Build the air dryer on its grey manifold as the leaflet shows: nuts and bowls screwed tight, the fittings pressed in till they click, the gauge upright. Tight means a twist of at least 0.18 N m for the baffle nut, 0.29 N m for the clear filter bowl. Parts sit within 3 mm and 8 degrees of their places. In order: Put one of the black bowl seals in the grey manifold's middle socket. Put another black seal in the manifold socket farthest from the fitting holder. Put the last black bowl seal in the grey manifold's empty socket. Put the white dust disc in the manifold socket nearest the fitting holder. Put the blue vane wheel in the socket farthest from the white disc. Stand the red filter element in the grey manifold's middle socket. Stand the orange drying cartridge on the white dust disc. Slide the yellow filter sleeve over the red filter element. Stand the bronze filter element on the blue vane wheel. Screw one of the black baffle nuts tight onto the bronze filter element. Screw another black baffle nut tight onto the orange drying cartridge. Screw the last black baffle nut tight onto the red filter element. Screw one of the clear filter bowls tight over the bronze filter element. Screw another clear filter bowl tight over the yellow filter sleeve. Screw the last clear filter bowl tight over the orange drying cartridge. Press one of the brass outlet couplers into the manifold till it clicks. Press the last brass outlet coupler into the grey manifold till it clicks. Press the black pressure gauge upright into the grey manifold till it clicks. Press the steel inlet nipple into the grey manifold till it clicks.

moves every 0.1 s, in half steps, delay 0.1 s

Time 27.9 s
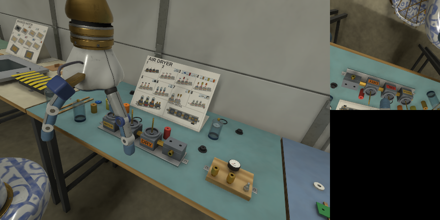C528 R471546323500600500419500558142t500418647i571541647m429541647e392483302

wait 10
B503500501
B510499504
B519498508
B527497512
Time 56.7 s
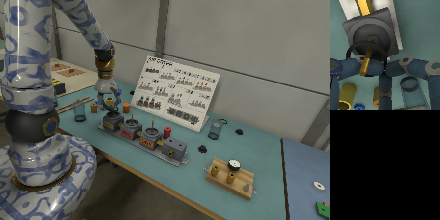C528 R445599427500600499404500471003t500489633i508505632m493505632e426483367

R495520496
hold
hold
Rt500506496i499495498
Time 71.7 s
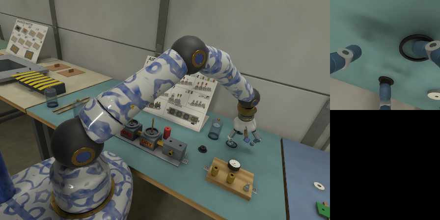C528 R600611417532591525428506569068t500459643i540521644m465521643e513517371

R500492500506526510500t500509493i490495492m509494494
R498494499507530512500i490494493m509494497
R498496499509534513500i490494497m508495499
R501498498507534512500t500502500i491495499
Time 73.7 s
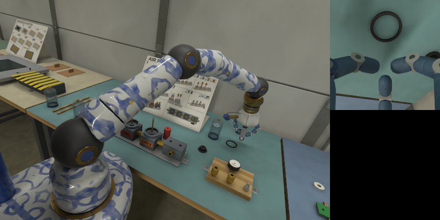C528 R598606415518598513550479584017t500483633i514508633m486509633e512525381

R496498499502536509500
R498498499502536509500
R498500499502536509500
R498498499502538509500
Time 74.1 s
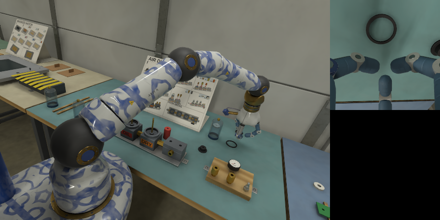C528 R597606414514598511573482566017t500483633i515508633m486509633e513527382

R498498499502538509500
R498498499502536509500
R498498499500536506500
R496498499500536506500
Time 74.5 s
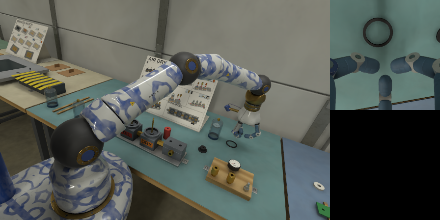C528 R597605414511599508590487542017t500483633i515508633m486509633e514530383

R496498499500536506500
R499500498500536508500
R498500501500536508500
R498498499498538506500
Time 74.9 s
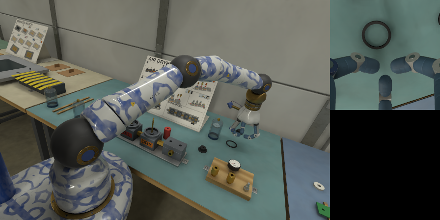C528 R596605414507600506599492515017t500483633i515508633m486509633e515533383

R498498499498538506500
R498500499498536506500
R500500500498536506500
R500500500498538506500
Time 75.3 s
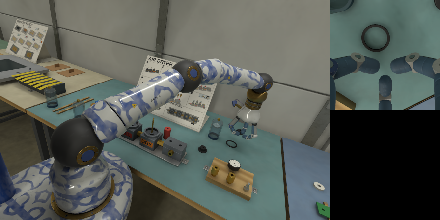C528 R595605414504600503599496486017t500483633i515508633m486509633e517536384

R499500498499536504500
R498502499499532504500
R498504501497524503500
R500508500497516503500
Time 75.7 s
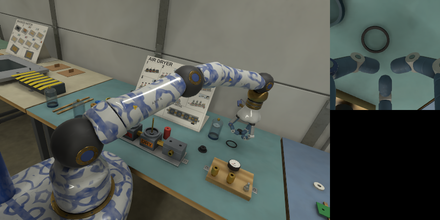C528 R595605414501600501591499459017t500483633i515508633m486509633e519540383

R500506500499508502500
hold
hold
R504520499
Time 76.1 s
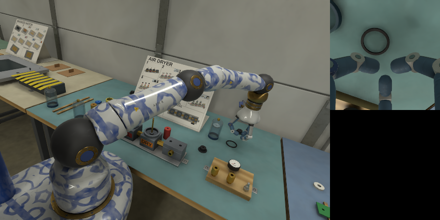C528 R595606414500600500588500452017t500483633i515508633m486509633e520542383

R508540500
R506550502
R501550502
R499546502e496520513
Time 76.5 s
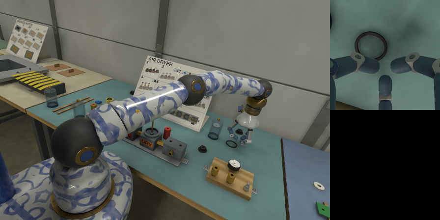C528 R596614414500600500588500452017t500483633i515508633m486509633e521546383

R502536501
R500522500
R500506500
hold
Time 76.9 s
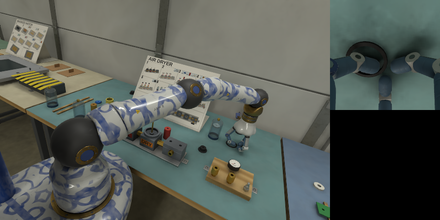C528 R596621414500600500588500452017t500484632i514508632m486509632e521549384

Rt500499500
Rt500502500i498499500m502498500
Rt500505500i496498500m504497500
hold
Rt500504501i496498501m504498501
Rt500504501i496498501m504498501
